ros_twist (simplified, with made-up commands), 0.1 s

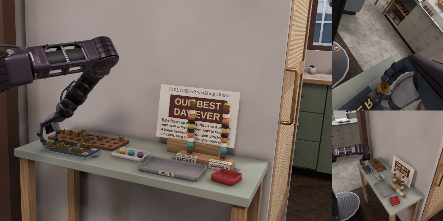R 392 -7 34, 0 0 -100, -46 89 0, 24, tips 12 20 104, 20 56 106, 5 57 105, -9 36 47, -18 35 43. Base. Camera -551 -1042 462, 84 49 -21, 51 -86 5

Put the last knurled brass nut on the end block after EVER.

twist: {linear: {x: 0.002, y: -0.006, z: -0.005}, angular: {x: 0.01, y: -0.03, z: 2.24}}
gripper: {position: 0.026}
thumb: {thumb_x: 0.000, thumb_y: 0.000, thumb_z: 0.000}
index: {index_x: 0.000, index_y: 0.000, index_z: 0.000}
middle: {middle_x: 0.000, middle_y: 0.000, middle_z: 0.000}
ring: {ring_x: 0.000, ring_y: 0.000, ring_z: 0.000}
little: {little_x: 0.000, little_y: 0.000, little_z: 0.000}
cmd_vel: {linear: {x: 0.000, y: 0.000}, angular: {z: 0.00}}
